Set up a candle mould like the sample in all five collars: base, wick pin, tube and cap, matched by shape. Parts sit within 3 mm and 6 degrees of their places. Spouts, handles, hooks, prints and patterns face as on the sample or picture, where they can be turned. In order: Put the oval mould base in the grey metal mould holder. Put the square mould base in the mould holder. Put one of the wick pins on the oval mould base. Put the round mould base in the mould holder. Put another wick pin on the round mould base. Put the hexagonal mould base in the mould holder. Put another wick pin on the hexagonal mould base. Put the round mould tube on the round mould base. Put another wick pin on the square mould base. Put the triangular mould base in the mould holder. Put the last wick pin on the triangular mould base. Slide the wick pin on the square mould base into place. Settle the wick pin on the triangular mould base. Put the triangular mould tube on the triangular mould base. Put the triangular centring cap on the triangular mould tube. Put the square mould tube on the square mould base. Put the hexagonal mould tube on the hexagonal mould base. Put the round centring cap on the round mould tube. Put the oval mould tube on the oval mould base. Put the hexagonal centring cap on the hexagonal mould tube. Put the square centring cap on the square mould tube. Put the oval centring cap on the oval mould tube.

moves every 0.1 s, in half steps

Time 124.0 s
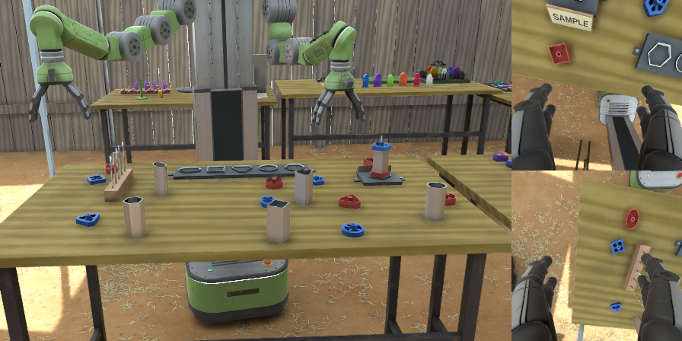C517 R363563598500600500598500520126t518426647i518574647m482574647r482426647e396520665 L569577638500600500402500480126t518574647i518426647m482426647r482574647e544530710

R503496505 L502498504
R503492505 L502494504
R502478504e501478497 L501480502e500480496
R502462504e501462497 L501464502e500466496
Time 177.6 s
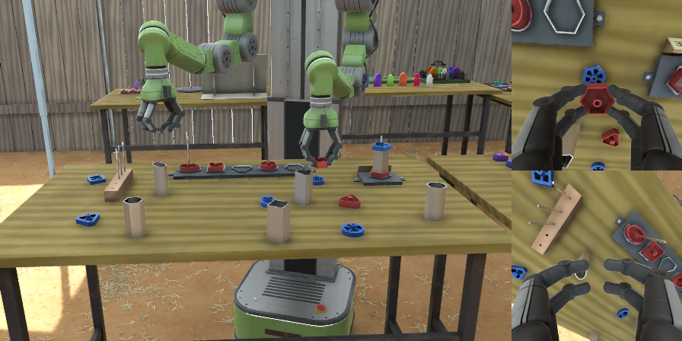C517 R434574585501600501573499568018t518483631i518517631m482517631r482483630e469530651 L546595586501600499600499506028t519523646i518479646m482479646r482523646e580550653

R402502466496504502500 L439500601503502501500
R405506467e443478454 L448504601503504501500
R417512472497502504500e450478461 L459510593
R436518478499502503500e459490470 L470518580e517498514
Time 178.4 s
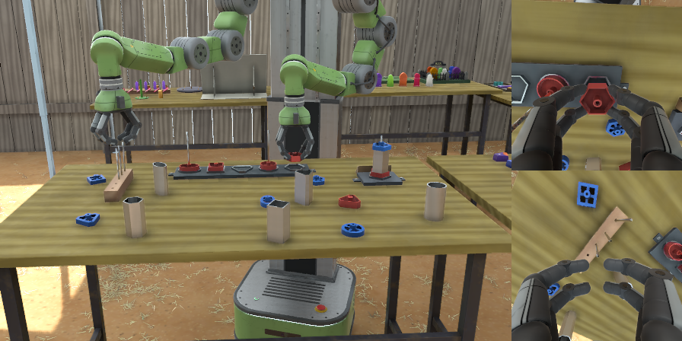C517 R408580577500600500575500566018t518483631i518517631m482517631r482483630e453525639 L532600614501600499600499503028t519523646i518479646m482479646r482523646e589550664

R503502501
L501500502501500502500
hold
hold
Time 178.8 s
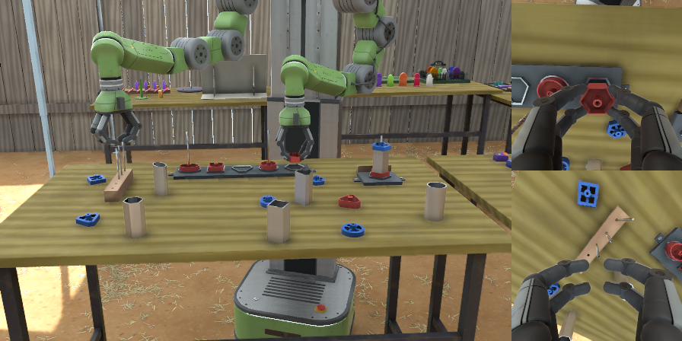C517 R408580577500600500575500566018t518483631i518517631m482517631r482483630e453525639 L532600614500600500600500503028t519523646i518479646m482479646r482523646e590550664

hold
hold
R505498502 L503500501
L504500500i501531486m501531486r501468486
R505498502
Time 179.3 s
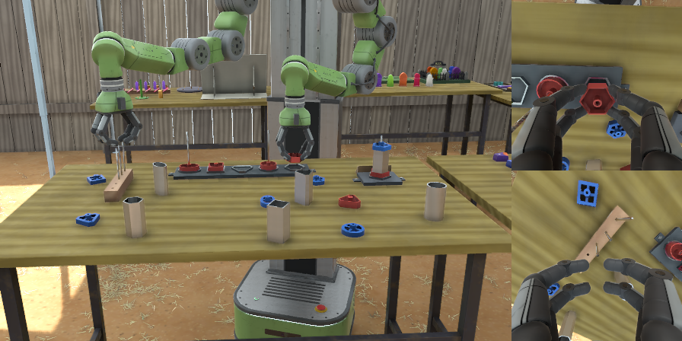C517 R408580576500600500575500566018t518483631i518517631m482517631r482483630e453525639 L532600614500600500600500503028t519523646i518479646m482479646r482523646e590550664

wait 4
Li501531486m501531486r501468485
Li501531486m501530486r501468485
Li501531486m501530486r501468485
Li501531486m501531486r501468486
Li501531486m501531486r501468486
L503500501i501531486m501531486r501468486
R502498504497500499500 L503508501500502500500i501531486m501531486r501468486
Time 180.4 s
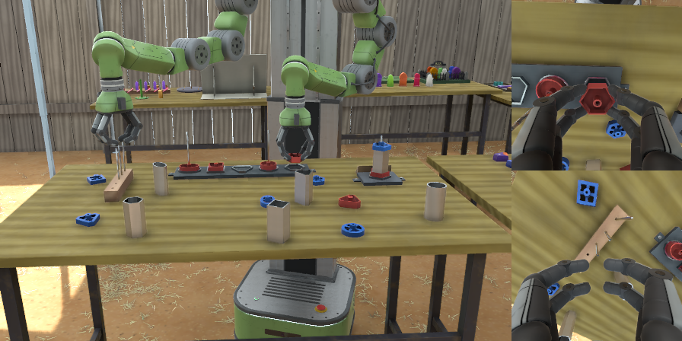C517 R408580576500600500575500566018t518483631i518517631m482517631r482483630e453525639 L532600614500600500600500503028t519523646i518478646m482479646r482523646e590550664

R501500506495500498500 L501518502500504500500i501531486m501531486r501468486
R501504506492502498500 L501520502i501531486m501531486r501468486
R501508506490502499500 L501518502498502501500i501531486m501531486r501468486
R501518506492500498500 L501514502i501531486m501531486r501468486
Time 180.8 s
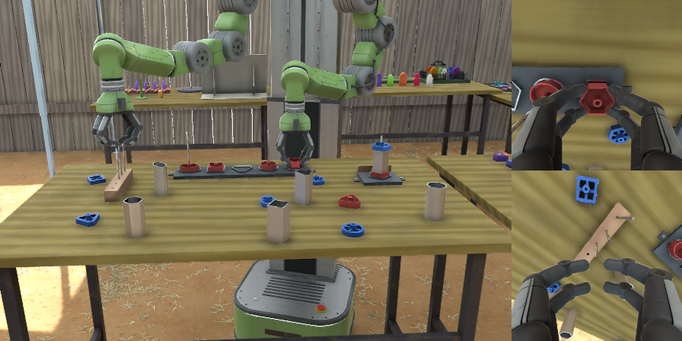C517 R408582577501600494575503566018t518483631i518517631m482517631r482483630e454528642 L532605614500600500600500501028t519523646i518478646m482479646r482523646e590551664

R500530504 L501512502i501531486m501531486r501468486
R501542502 L503510501i502531486m502531486r502468486
R502548499 L503508501i502531486m502530486r502468486
R504550498 Li502531486m502530486r502468486
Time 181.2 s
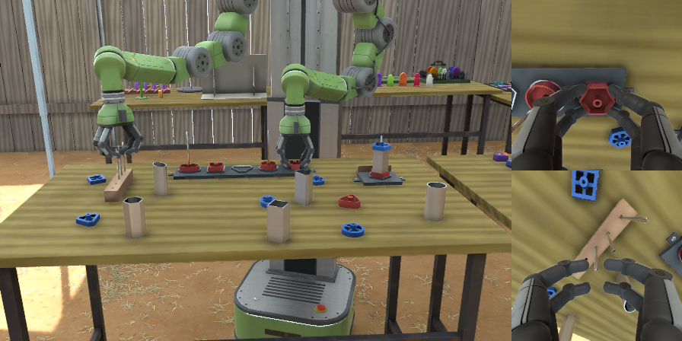C517 R408589577502600493575503566018t518483631i518517631m482517631r482483630e454532643 L532606614500600500600500501028t519523646i518479646m482479646r482523646e590552664

R502552499 Li502531486m502530486r502468485
R503550501 Li502531486m502530486r502468485
R502546499 Li502531486m502530486r502468486
R502540499 Li502531486m502530486r502468486
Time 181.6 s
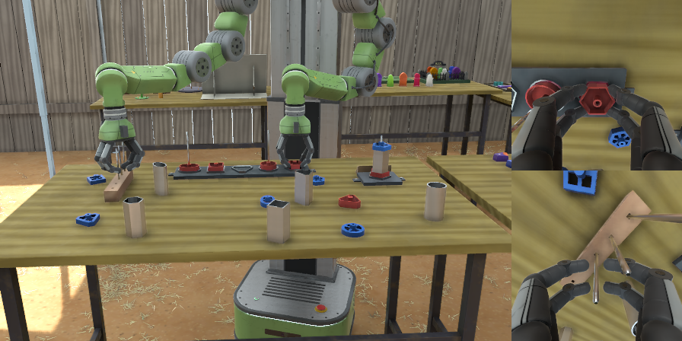C517 R408601577502600494575503566018t518483631i518517631m482517631r482483630e454535642 L532606614500600500600500501028t519523646i518478646m482479646r482523646e590552664

R503534501 Li502531486m502530487r502468486
R503524501 Li502531486m502530487r502468486
R502512499 Li502531486m502530486r502468485
R501504502 Li502531486m502531486r502468486
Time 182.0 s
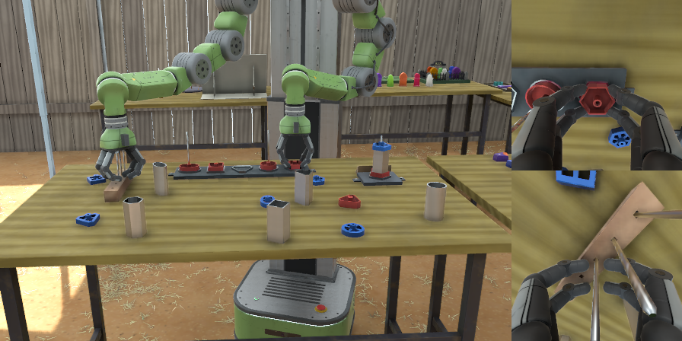C517 R408606576502600493575503566018t518483631i518517631m482517631r482483630e454536642 L532606614500600500600500501028t519523646i518478646m482479646r482523646e590552664

R501500502 Li502531486m502531486r502468486
Li502531486m502531486r502468486
Li502531486m502530486r502468485
Li502531486m502530486r502468485
Li502531486m502530486r502468485
Li502531486m502531487r502468486
Li502531486m502531487r502468486
Rt500503500i500497500m500497500r500502501 Lt499483494i502524491m502524491r502475491
Rt500505500i500494500m500495500r500505501 Lt500494499i501509498m501508498r501491498
R501500502t500505500m500495500r500505500 Lt500501500i500499500m500499500r500501500
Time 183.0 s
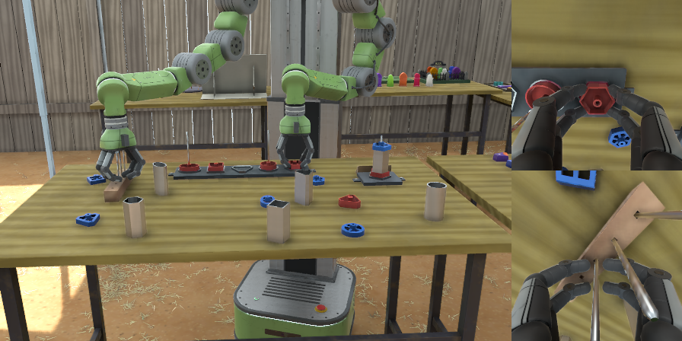C517 R408606576502600493575503566013t518485631i518515631m482515631r482484631e454537642 L532606614500600500600500501029t519523646i518478646m482479646r482523646e590552664

Rt500504500i500494500m500495500r500506500 L501500502t500501500i500499500m500499500r500501500
Rt500503500i500494500m500495500r500506500 L501500502t500501500i500498500m500499500r500501500
Rt500503500i500494500m500495500r500505500 Lt500502500i500498500m500498500r500501500
Rt500504500i500494500m500495500r500506500 Lt500505500i500493500m500493500r500505500
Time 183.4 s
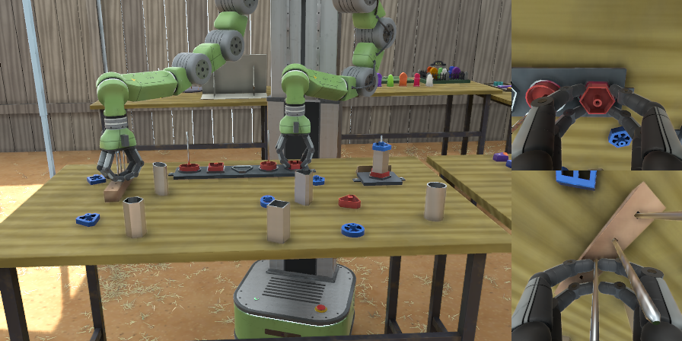C517 R408606576502600493575503566004t518489631i518509631m482510631r482490631e454537642 L532606614500600500600500501034t519526647i518476647m482477647r482525647e590552664

Rt500504500i500499499m500495500 L503494501t500507500i500492500m500491500r500507500
Rt500501498i500496497m500498498r500502498 L504486498t500505500m500490500
R501490502 L506472490t500501500i500497500m500496500r500502500
R501480502 L512462480
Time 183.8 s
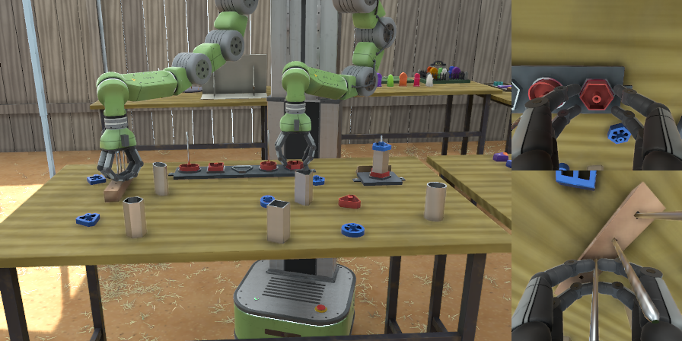C517 R408606576502600493575503566001t518491631i518508631m482507631r482493631e454537642 L532604613500600499600500501047t519532647i518469647m482468647r482532647e590551664

R501470502 L524456464500502500500i500501500m500502500e481494490
R503464501 L534456450e476496486
R506454503 L542462434m500501500
R514448504 L547470427
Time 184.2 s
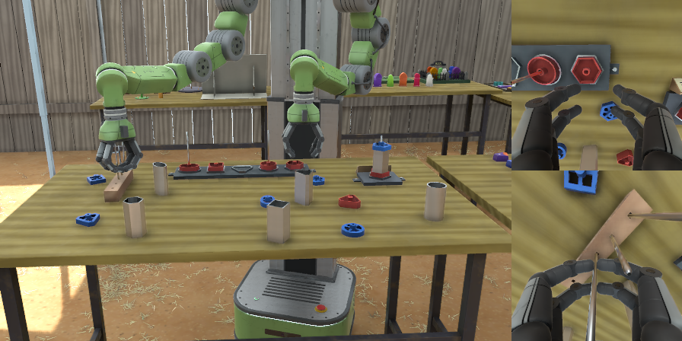C517 R408600576502600493575503566001t518490630i518508631m482507630r482493630e454535643 L537596605499600500600501500046t519531647i518469647m482469647r482531647e586550662

R537446510503502501500 L552480424499502498500
R559444513504502500500 L554482423
R585454518506502499500 L555486425
R599466519506502499500 L554488428
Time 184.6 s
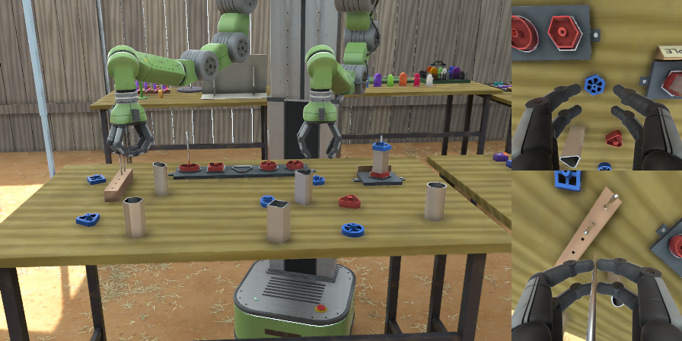C517 R419588579501600495576502565001t518490630i518507631m482507630r482493630e461535646 L549591587500600500600500499046t519531647i518469647m482469647r482531647e581549654

R609480521504504500500 L549492435499502498500
R612488519502504499500 L543494445
R614498518501504497500 L535494456
R616500517501504497500 L530490463
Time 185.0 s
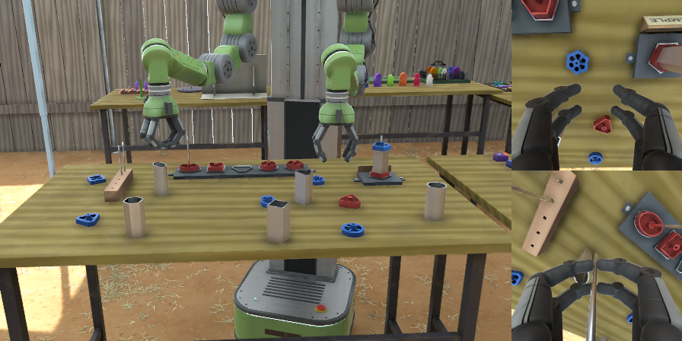C517 R438585582501600496577502563001t518490630i518507631m482507630r482493630e472539653 L557590576500600500600500498046t519531647i518469647m482469647r482531647e579548646

R614502518502504499500 L531488461
R613502516502504499500 L539486454498502501500
R613502516 L547486445
R613502516501504497500 L554486436
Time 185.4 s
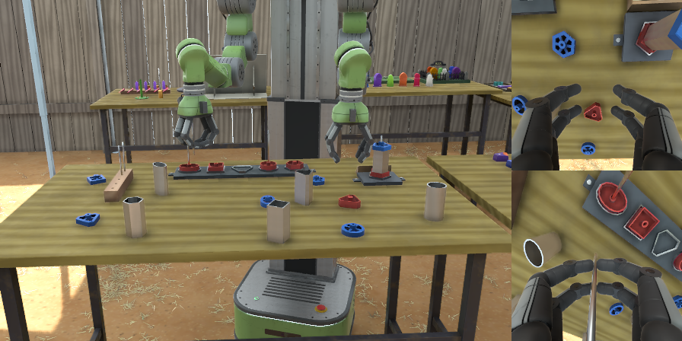C517 R464586585501600496579502561001t518490630i518507631m482507630r482493630e482542660 L565588565499600500600501497046t519531647i518469647m482469647r482531647e579547638

R612502519 L559486432
R612502521501504497500 L563484432499502498500
R611500524502504499500 L564484433
R610502527502504499500 L564484433
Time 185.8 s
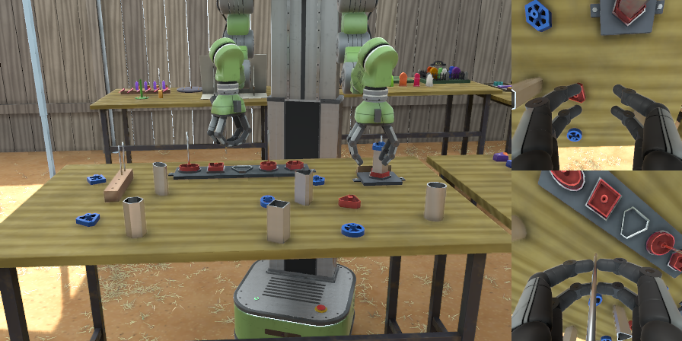C517 R484586588501600496581502559001t518490630i518507631m482507630r482493630e488545665 L576585552500600501600500496046t519531647i518469647m482469647r482531647e581544624

R609502530 L565486435
R608502535501504497500 L565486435497502499500
R605500539 L566488437
R603500544501504497500 L567492439
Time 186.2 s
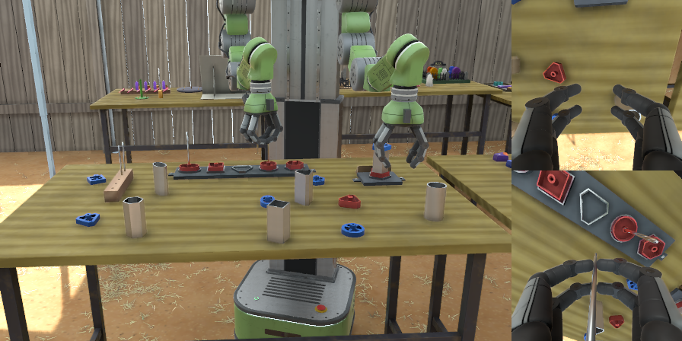C517 R509586595501600496583501556001t518490630i518507631m482507630r482493630e493547669 L591583536499600500600501495046t519531647i518469647m482469647r482531647e586539611

R599504549501504497500 L566500441
R593506550 L562508446497502499500
R580512548499502498500 L551516456
R566518542501502497500 L539520467
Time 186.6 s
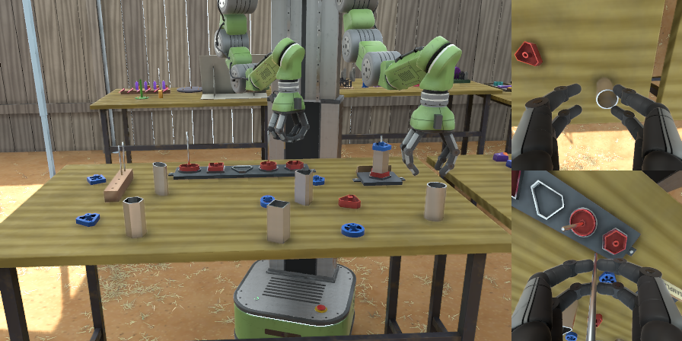C517 R529588604501600496584501555001t518490630i518507631m482507630r482493630e496549673 L604584525499600500600501494046t519531647i518469647m482469647r482531647e592534600

R545522533502502499500 L525520479
R525520521 L512516489
R508514511 L504510498499500498500
R503506505 L500502500
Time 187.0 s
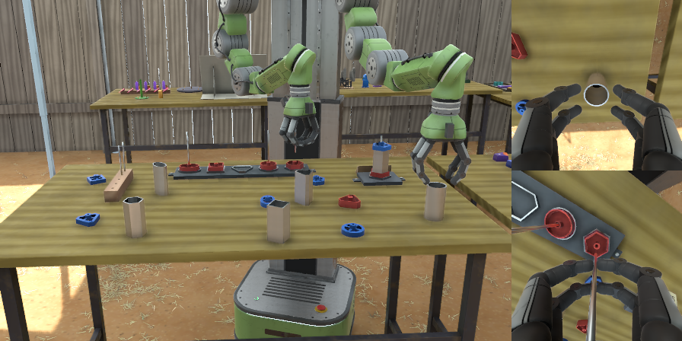C517 R536592609501600497584501554001t518490630i518507631m482507630r482493630e497552674 L608588521499600500600501494046t519531647i518469647m482469647r482531647e594533597

hold
R499498503499500498500
hold
hold
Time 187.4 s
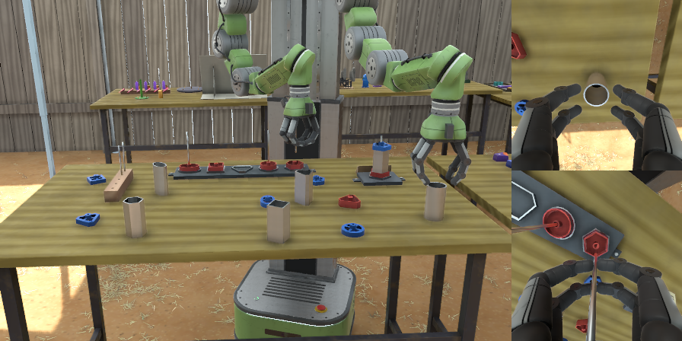C517 R536592609502600497584500554001t518490630i518507631m482507630r482493630e497552674 L608588521500600500600500494046t519531647i518469647m482469647r482531647e594533597

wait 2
R496500502 L497498504
R495500503e498492501 L496496505e499502498
Le499504498
hold
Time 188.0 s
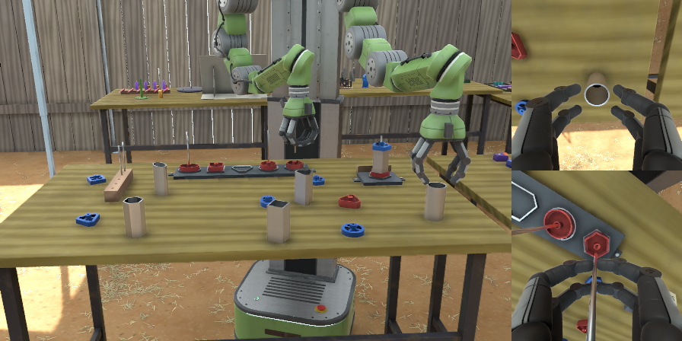C517 R535592609502600497584500554001t518490630i518507631m482507630r482493630e496551675 L608588521500600500600500494046t519531647i518469647m482469647r482531647e594534597

hold
hold
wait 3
R497502504 L499500503t500498500i500503500m500503500r500497500
R498506505 L499504503t500494499i500509498m500509498r500491498
